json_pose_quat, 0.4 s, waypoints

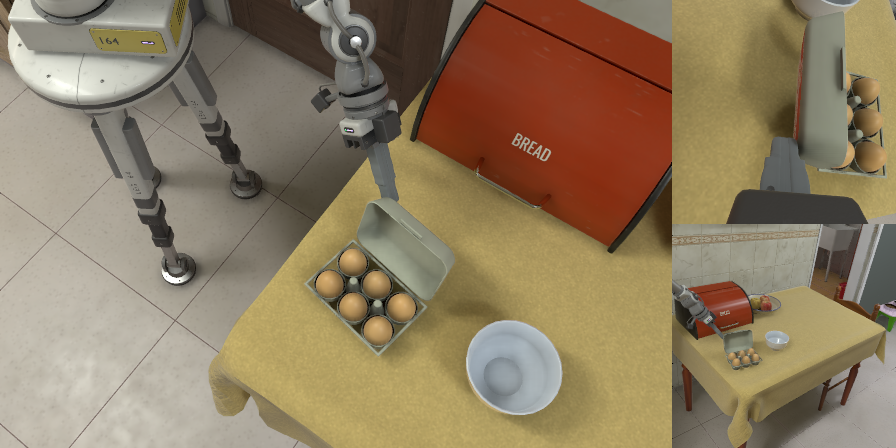R 363 551 858, 53 29 -80, 73 -63 25, 0. Camera 815 509 1690, -43 -4 -90, -7 100 -1
{"arm": {"position": [0.363, 0.551, 0.858], "rotation": [0.014, -0.846, -0.428, -0.317], "gripper": 0.000}}

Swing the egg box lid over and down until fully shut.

{"arm": {"position": [0.434, 0.533, 0.886], "rotation": [0.029, -0.880, -0.425, -0.211]}}
